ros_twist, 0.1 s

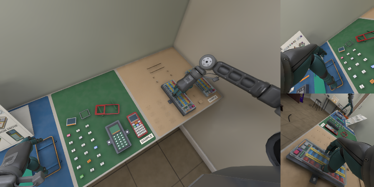R 351 -373 872, 0 1 -100, 0 100 1, 45, tips 16 17 124, 24 77 125, 6 77 125, -10 40 66. L 368 312 979, 0 1 -100, -100 0 0, 96, tips 15 12 123, 21 -106 124, 4 -106 125, -13 -107 122. Base. Camera 184 50 1499, 39 -30 -87, -51 -86 7

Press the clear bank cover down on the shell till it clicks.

right_twist: {linear: {x: -0.001, y: -0.001, z: -0.021}, angular: {x: -0.03, y: 0.00, z: 0.01}}
right_gripper: {position: 0.046}
right_thumb: {thumb_x: 0.000, thumb_y: 0.000, thumb_z: 0.000}
right_index: {index_x: 0.000, index_y: 0.000, index_z: 0.000}
right_middle: {middle_x: 0.000, middle_y: 0.000, middle_z: 0.000}
right_ring: {ring_x: 0.000, ring_y: 0.000, ring_z: 0.000}
left_twist: {linear: {x: 0.000, y: 0.000, z: 0.000}, angular: {x: 0.00, y: 0.00, z: 0.00}}
left_gripper: {position: 0.096}
left_thumb: {thumb_x: 0.000, thumb_y: 0.000, thumb_z: 0.000}
left_index: {index_x: 0.000, index_y: 0.000, index_z: 0.000}
left_middle: {middle_x: 0.000, middle_y: 0.000, middle_z: 0.000}
left_ring: {ring_x: 0.000, ring_y: 0.000, ring_z: 0.000}
cmd_vel: {linear: {x: 0.000, y: 0.000}, angular: {z: 0.00}}
